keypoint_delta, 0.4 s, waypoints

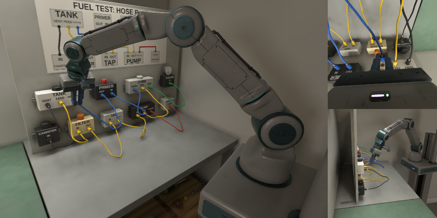R -331 269 717, -26 92 29, -75 0 -66, 12. Camera 509, 2 37 93, 100 -4 0

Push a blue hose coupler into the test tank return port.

R490508517491500493509500509
